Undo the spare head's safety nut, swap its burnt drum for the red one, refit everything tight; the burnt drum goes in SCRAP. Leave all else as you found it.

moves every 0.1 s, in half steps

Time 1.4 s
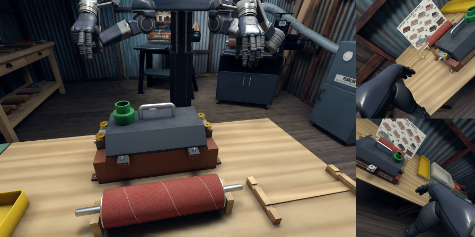C529 R420531433500600500500500400096t515488623i523606624m506606625r490539568l479538561e387531508 L556533419500600500500500600096t515512623i521394624m504394625r487393622l472396602e608525485

R502448504r500500498e500450496 L502446504e498452495
R501448502r500501499l500501499e500452496 L499448503e498454496
R501454502r500501499e501456497 L499456503e499458498
R501458502e502460499 L501460502e499460498
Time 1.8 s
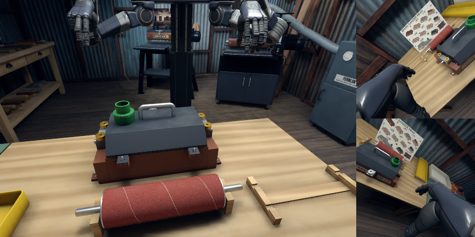C529 R420520433500600500500500400096t515488623i523606624m506606625r490540567l479539560e387520508 L556522419500600500500500600096t515512623i521394624m504394625r487393622l472396602e608515485

R501458502e500458500 L501456502e499458498
R501458502e500458500 L502456504e499458498
R500464504e501464502 L502466504e501464502
R500478504e502478504 L501482502e502476504
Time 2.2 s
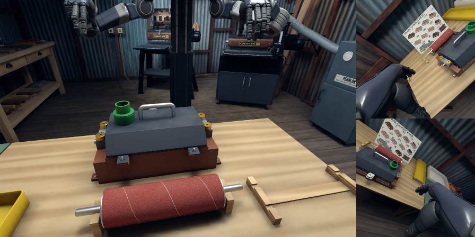C529 R420511433500600500500500400096t515488623i523606624m506606625r490540567l479539560e387511508 L556514419500600500500500600096t515512623i521394624m504394625r487393622l472396602e608506485

L501494502e498494501
Le500500500
hold
hold
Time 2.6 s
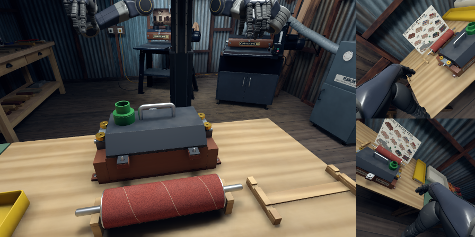C529 R420511433500600500500500400096t515488623i523606624m506606625r490540567l479539560e387510509 L556513419500600500500500600096t515512623i521394624m504394625r487393622l472396602e608505485

hold
B502499501
B507495503
R500500500 B515489505
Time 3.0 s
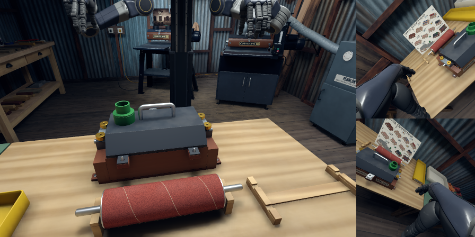C529 R420510433500600500500500400096t515488623i523606624m506606625r490540567l479539560e386510507 L556513419500600500499500600096t515512623i521394624m504394625r487393622l472396602e608505485

B524484508
B532480510
B538475513
B543471515
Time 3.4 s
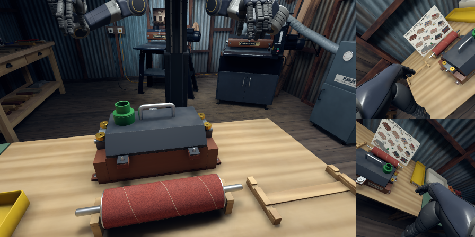C529 R415511416500600500503500400096t515488623i523606624m506606625r490540567l479539560e379510490 L552513406500600500496500600096t515512623i521394624m504394625r487393622l472396602e601505474

B548469516
B551467517
B553466518
B553465518
